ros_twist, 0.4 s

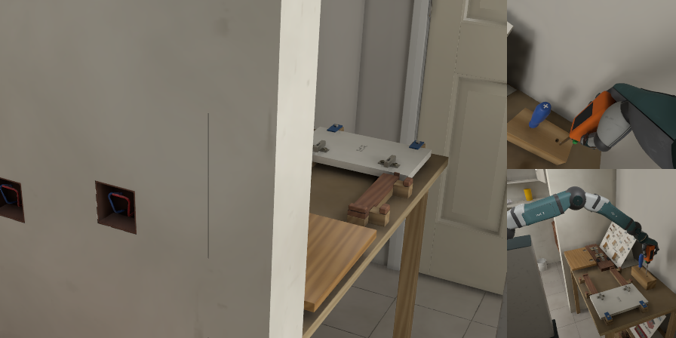R 58 -761 244, 6 -7 -100, -10 -99 7, 35, tips 6 19 123, 24 67 125, 7 71 126. Base. Camera 1769 135 825, -81 -43 -41, -48 88 2

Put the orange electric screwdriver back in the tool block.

twist: {linear: {x: 0.002, y: -0.024, z: -0.025}, angular: {x: 0.00, y: 0.00, z: 0.00}}
gripper: {position: 0.020}
thumb: {thumb_x: 0.000, thumb_y: 0.000, thumb_z: 0.000}
index: {index_x: 0.000, index_y: 0.000, index_z: 0.000}
middle: {middle_x: 0.000, middle_y: 0.000, middle_z: 0.000}
cmd_vel: {linear: {x: 0.000, y: 0.000}, angular: {z: 0.000}}
